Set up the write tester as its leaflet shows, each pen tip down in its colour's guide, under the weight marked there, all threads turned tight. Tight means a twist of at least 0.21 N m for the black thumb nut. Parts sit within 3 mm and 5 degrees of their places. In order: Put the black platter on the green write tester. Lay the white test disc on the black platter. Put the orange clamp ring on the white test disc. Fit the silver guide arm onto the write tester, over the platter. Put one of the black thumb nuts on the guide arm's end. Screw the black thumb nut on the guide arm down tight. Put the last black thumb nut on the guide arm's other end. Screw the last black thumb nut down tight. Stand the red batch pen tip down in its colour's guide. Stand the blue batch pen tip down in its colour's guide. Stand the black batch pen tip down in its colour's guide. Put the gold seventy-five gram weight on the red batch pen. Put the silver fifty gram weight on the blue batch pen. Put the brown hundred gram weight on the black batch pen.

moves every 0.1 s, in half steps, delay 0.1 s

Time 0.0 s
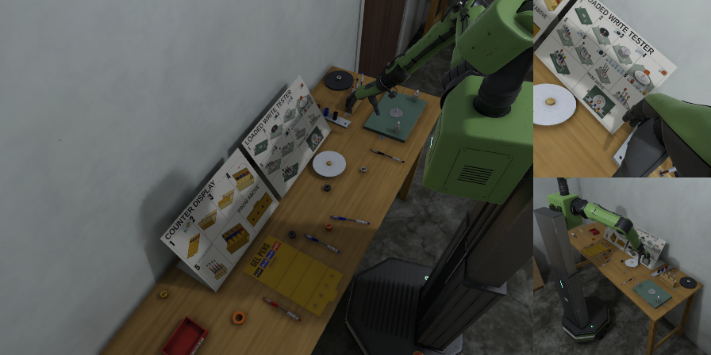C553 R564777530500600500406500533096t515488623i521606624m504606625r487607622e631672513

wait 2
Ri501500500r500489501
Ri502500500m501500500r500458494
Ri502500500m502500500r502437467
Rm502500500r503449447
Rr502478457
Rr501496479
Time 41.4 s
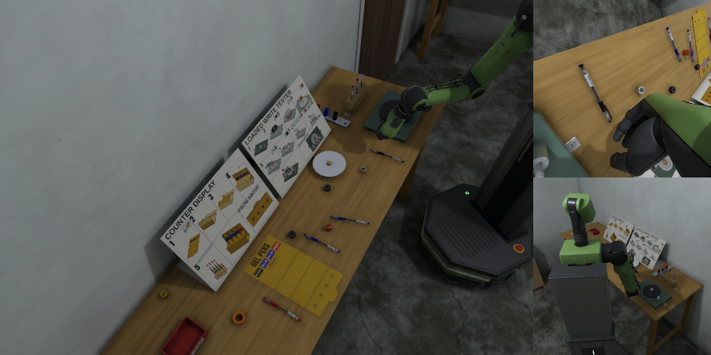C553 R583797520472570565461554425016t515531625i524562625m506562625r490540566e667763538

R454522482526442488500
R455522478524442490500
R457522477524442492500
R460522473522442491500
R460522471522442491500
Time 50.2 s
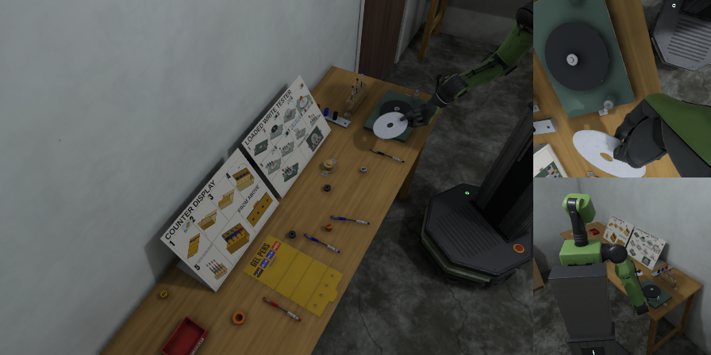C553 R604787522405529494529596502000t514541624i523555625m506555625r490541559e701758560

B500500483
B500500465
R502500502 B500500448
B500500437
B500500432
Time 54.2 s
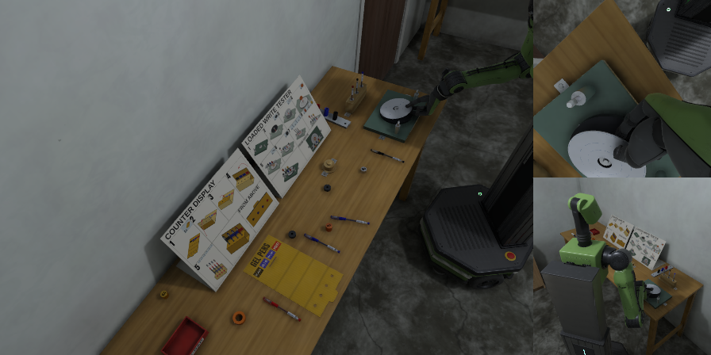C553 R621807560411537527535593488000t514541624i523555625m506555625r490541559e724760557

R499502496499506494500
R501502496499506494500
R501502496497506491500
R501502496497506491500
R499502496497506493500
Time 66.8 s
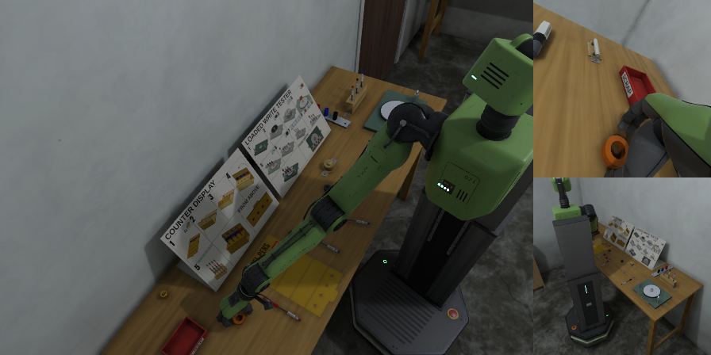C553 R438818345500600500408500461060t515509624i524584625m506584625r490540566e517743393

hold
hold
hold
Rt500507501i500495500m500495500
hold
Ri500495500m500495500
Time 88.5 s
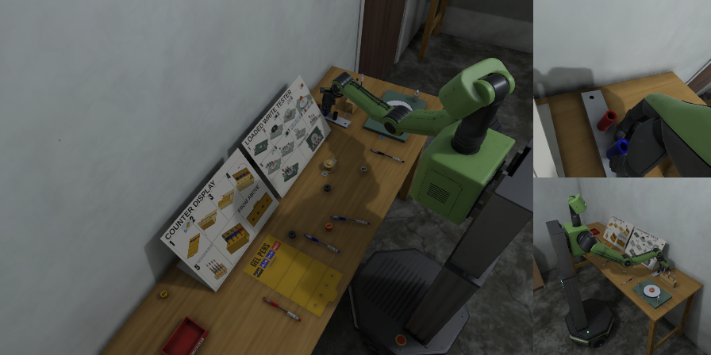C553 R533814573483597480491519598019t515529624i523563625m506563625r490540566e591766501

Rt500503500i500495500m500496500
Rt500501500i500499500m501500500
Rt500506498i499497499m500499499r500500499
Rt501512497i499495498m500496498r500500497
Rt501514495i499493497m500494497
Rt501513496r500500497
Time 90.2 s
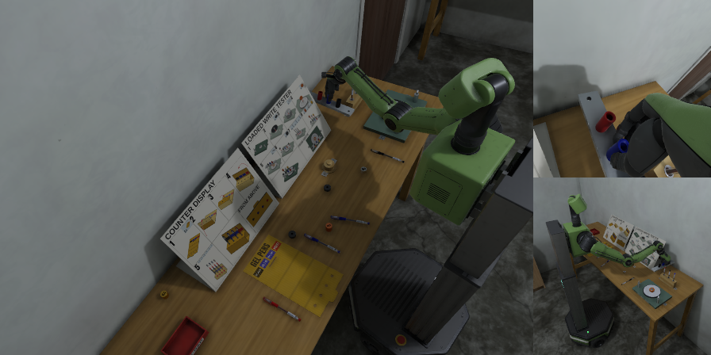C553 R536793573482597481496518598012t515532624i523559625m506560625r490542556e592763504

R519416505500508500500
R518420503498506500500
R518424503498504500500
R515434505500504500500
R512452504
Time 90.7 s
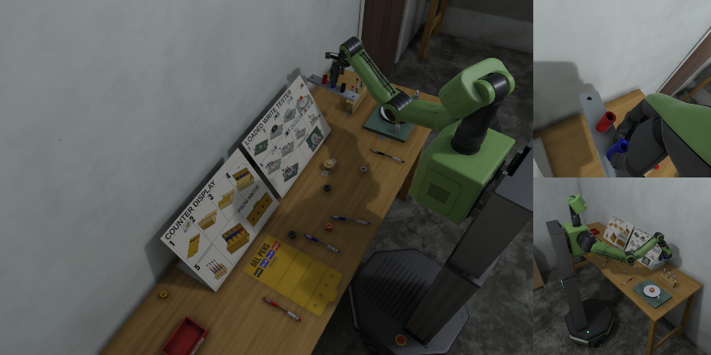C553 R541772575481597482503519598012t515532624i523559625m506560625r490542556e592756509

R506470501
hold
hold
hold
hold
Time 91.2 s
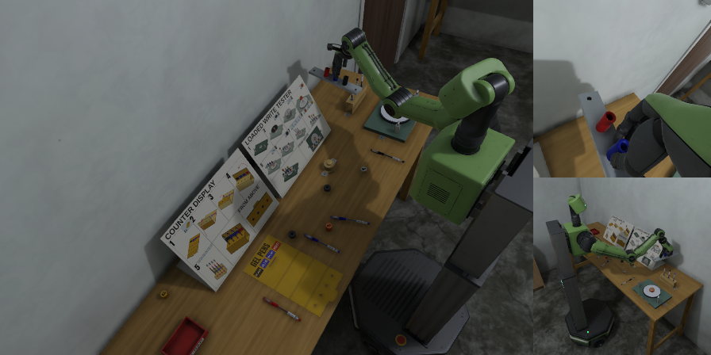C553 R543765575481597482504519598012t515532624i523559625m506560625r490542556e592753511

hold
hold
hold
B500500497
B500500486
B500500470
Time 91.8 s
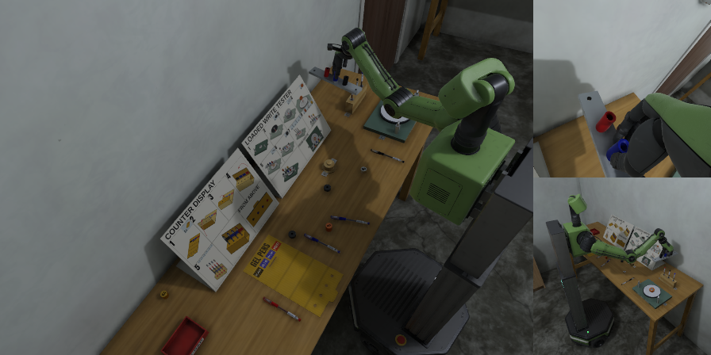C553 R543765575481597482504519598012t515532624i523559625m506560625r490542556e592753511

R504498501 B500500454
B500500441
R504498501 B500500432
B500500427
R500498498500502500500 B500500426
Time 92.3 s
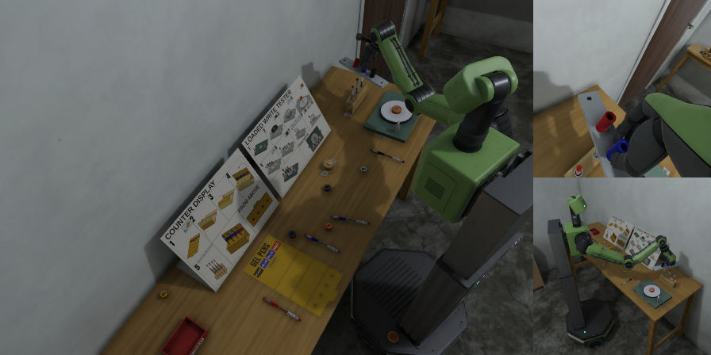C553 R579765586478597487523519595012t515532624i523559625m506560625r490542556e611753513

B500500428
R500498498500500500500 B500500433
B500500444
R498498500i499494498m500493496r500501500 B500500457
B500500471
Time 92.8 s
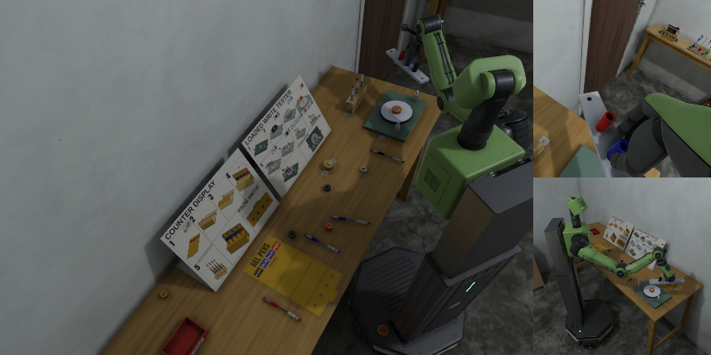C553 R623765588475597492545519587012t515532624i523559625m506560625r490542556e639753510

R496498499 B499500487
R496498499 B493500497
B481500501
B466500501
R504492490 B453500501
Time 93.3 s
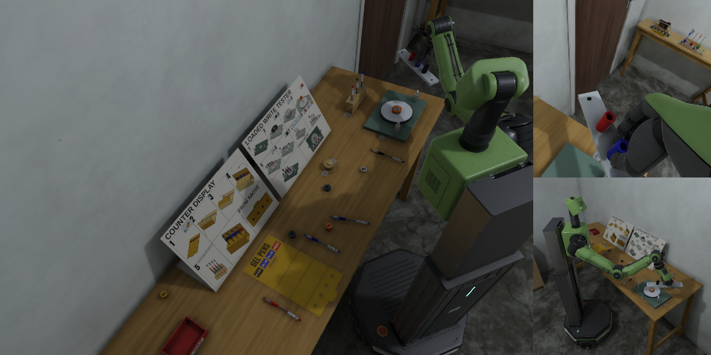C553 R631766584475597492548519585012t515532624i523559625m506560624r490543556e645753505

B444500501
B439500501
B439500501
B442500500
B450500500
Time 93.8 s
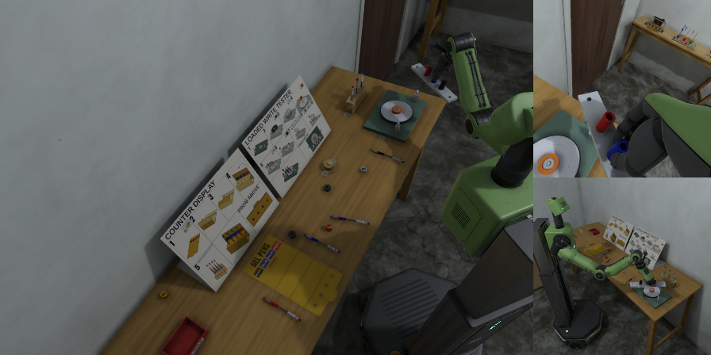C553 R641765555475597493548519586012t515532624i523559625m506560624r490543556e654753478

B461500500
B476500500
B490500501
B499500508
B501500521
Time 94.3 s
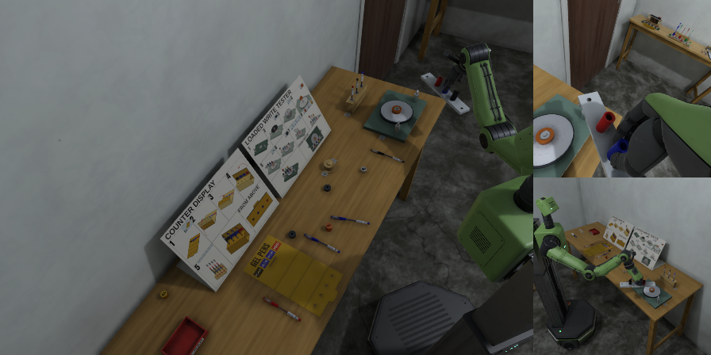C553 R646765541475597493548519586012t515532624i523559625m506560624r490543556e660753462

B501500536
R496496497500498500500 B500500549
R494496497 B500500559
B499500568
B500500574
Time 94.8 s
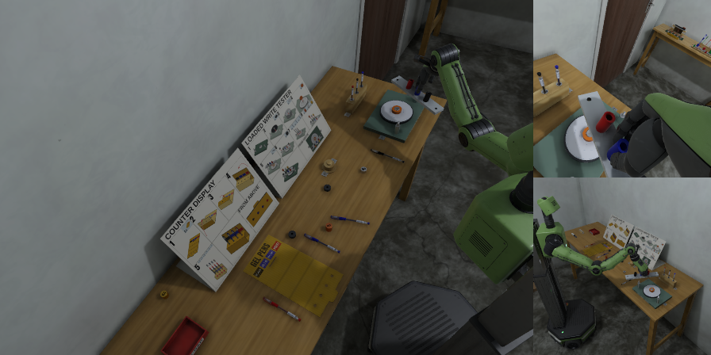C553 R615765542476596489533519592012t515532624i523559625m506560624r490543556e645752465

B500500577
R498498498 B500500578
B500500576
B500500571
B500500564
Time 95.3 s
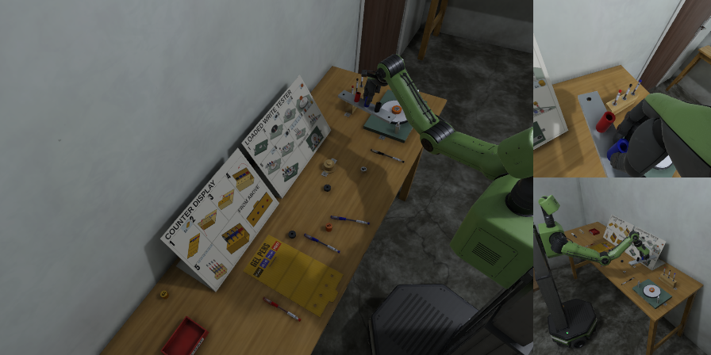C553 R564765531480596482506519598012t515532624i523559625m506560624r490543556e614753466

R502498500t502513496m499493497 B500500554
B500500542
R502498500 B500500528
R504498501 B500500514
hold
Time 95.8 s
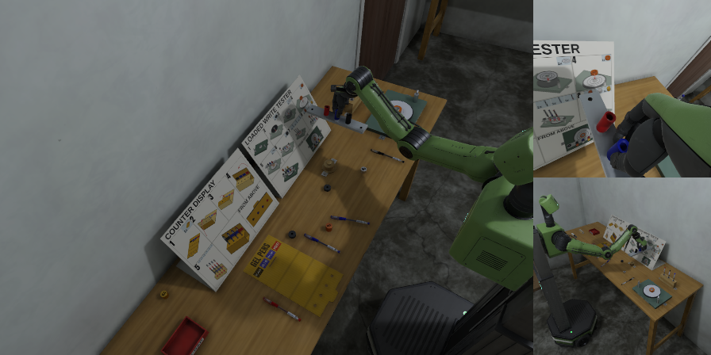C553 R537765518484597480491519598012t516532624i523559625m506560624r490543556e595753461

hold
R500498500
hold
hold
R517502507500508500500
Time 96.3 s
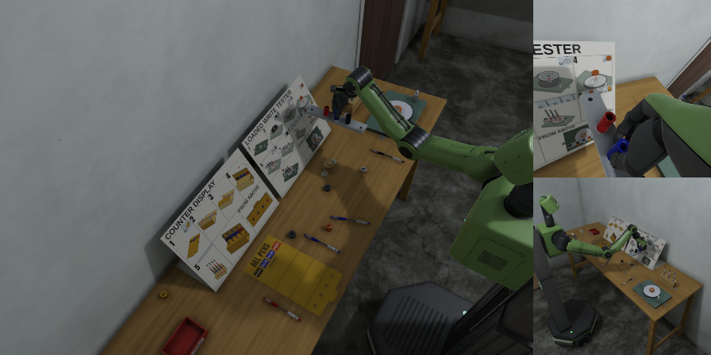C553 R537765518484597480491519598012t516532624i523559625m506560624r490543556e594753461

R534508514500516500500
R553514523500524500500
R565516527500530500500
R572518530500534500500
R576518531500536498500
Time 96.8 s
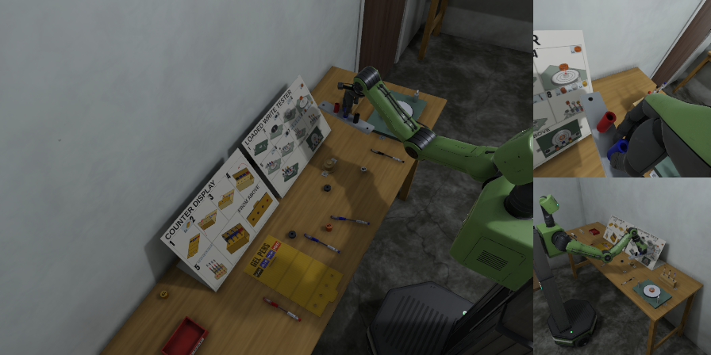C553 R549769523480597483510519598012t516532624i523559625m506560624r490543556e601756463

R576518531500536498500
R572518530500536498500
R570518528500536500500
R568516527500538500500
R567516527500538500500
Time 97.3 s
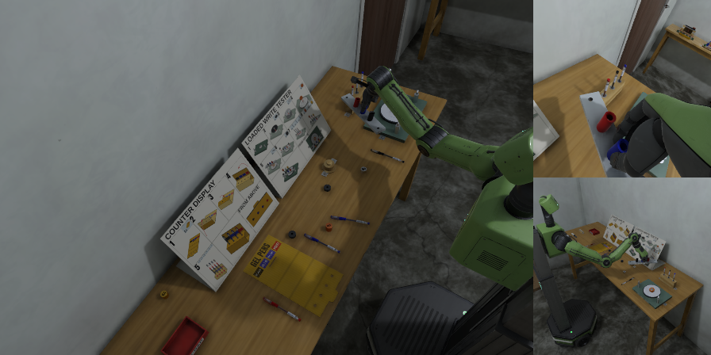C553 R567774531476597491541519589012t516532624i523559625m506560624r490543556e613759467

R567516527500536498500
R567518525500536498500
R563516524500536500500
R561516524500536500500
R561516524500536500500
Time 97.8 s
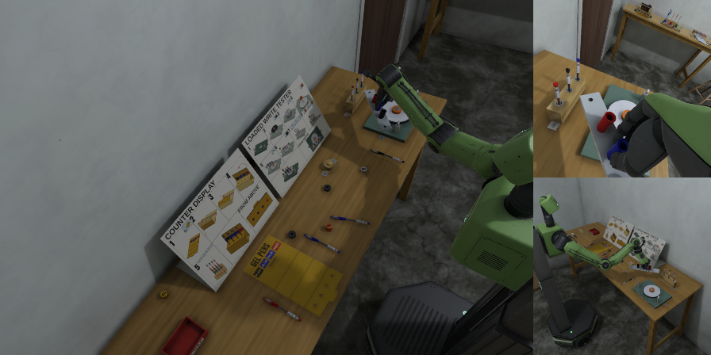C553 R584778539475597499568519571012t516532624i523559625m506560624r490543556e622760470

R561516524500536500500
R561514524500536500500
R561516524500536500500t500513496m500494498
R563516524500538500500
R565516527500536500500
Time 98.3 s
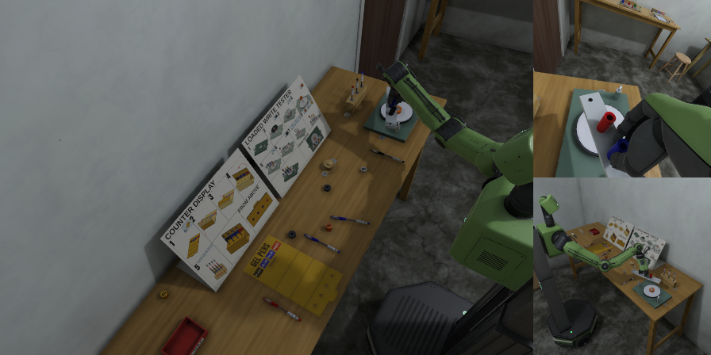C553 R599783545476597507587518545012t516532624i523559625m506560625r490543556e628757473

R566516529502536500500
R566516529502532500500
R565516527500530500500
R551512521500522500500
R538508514500514500500
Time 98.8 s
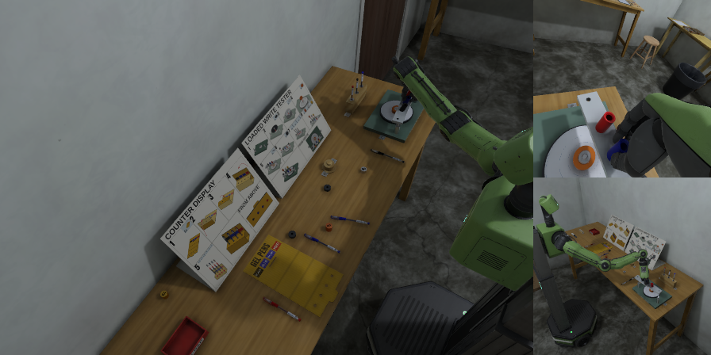C553 R616787553479597514597518517012t515532624i523559625m506560625r490543556e632752476

R519504507
hold
R500498498502500498500
hold
hold
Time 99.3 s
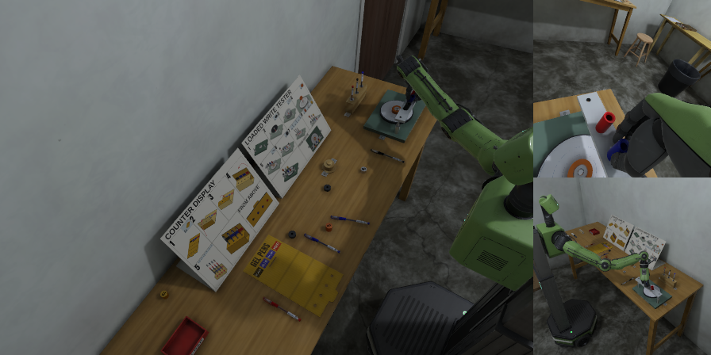C553 R620788555480597516598518513012t515532624i523559625m506560625r490543556e633751476

hold
hold
hold
R500496500
hold
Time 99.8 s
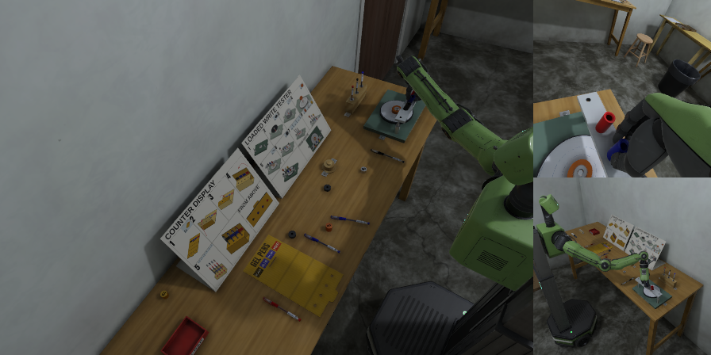C553 R620788555481597516598517513012t515532624i523559625m506560625r490543556e634751476

hold
hold
R498500500500502500500
R498504498502504500500
R498508498504504501500
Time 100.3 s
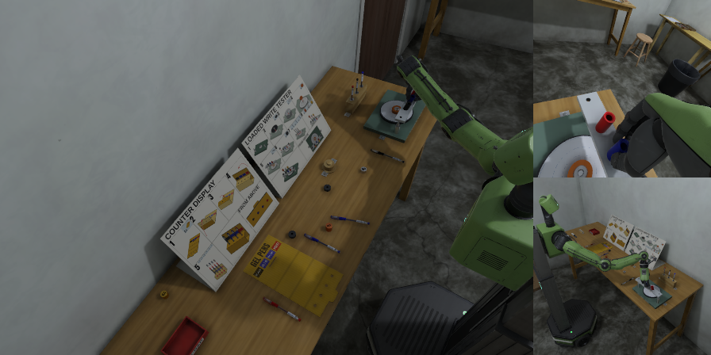C553 R620788555480597516598518513012t515532624i523559625m506560625r490543556e634751476

R500510498
R500508498502502500500t502513497m500492497
R500510498
R500510498500502500500
R500510498
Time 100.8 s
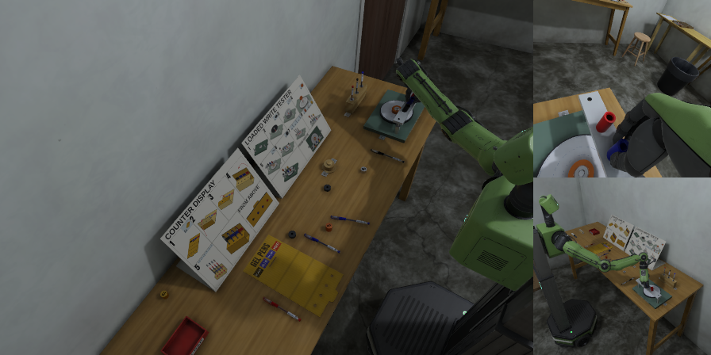C553 R620791555481596518598517511012t516532624i523559625m506560625r490543556e634753476

R500512500
R498516500
R498520500500502500500
R498522500500504500500
R498522500
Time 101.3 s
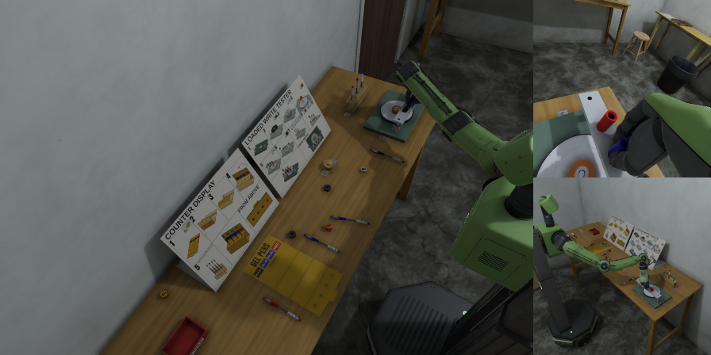C553 R620793555481596519598518509011t517532624i523558625m506560625r490543556e634753476

R498520498498504500500t498513496
R498522498498504500500
R498498500500498500500
hold
Ri500496499
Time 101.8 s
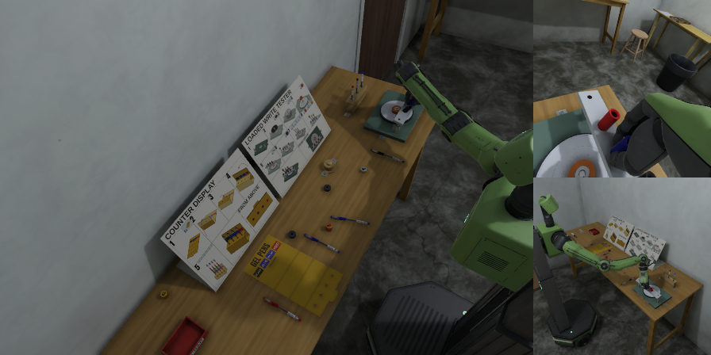C553 R620794555481596519598518508011t517532624i523558625m506560625r490543556e633753475

hold
R500496498500500500500
hold
R498500498
R499504496500502500500
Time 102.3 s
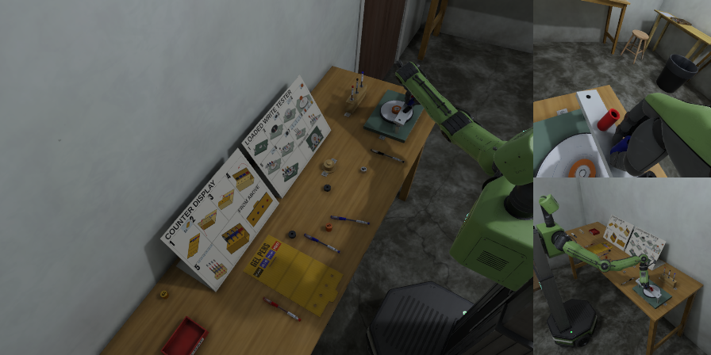C553 R620794555481596519598518509011t516532624i524557625m506560625r490543556e633753475

R501508496
R501512496498504500500
R498512498
R498510498500504500500
R499506496500502500500
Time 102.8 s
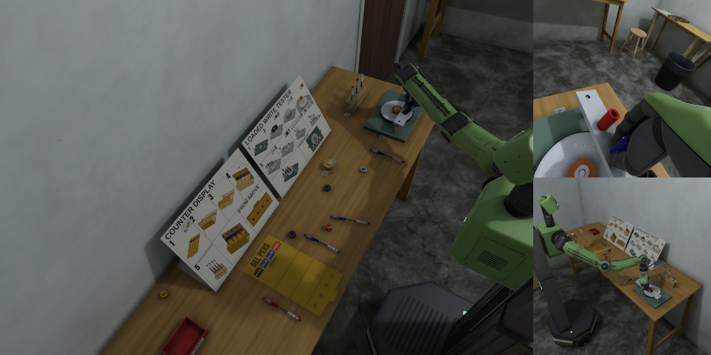C553 R620797554481596519598518506011t516533624i524557625m506561625r490543556e633754475

hold
Rt497513496i499497499m499492496
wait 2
R499502496500498500500
R498502498500496498500
R498500498500494498500
hold
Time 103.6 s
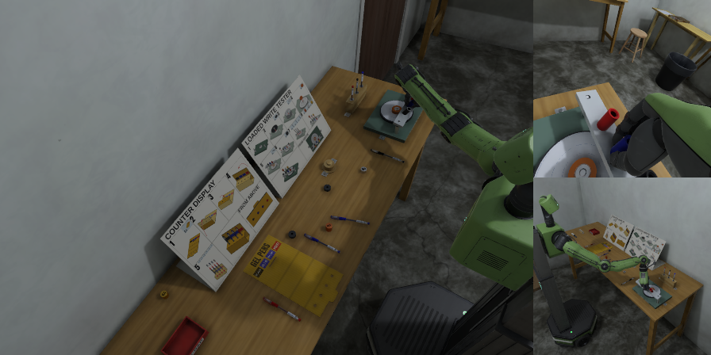C553 R620797555481596520598518507011t516533624i524558625m505561625r490543556e633754475

R498500498500496498500
R498500498500494498500
R498498500
R498498500500496500500
R496498499500496500500
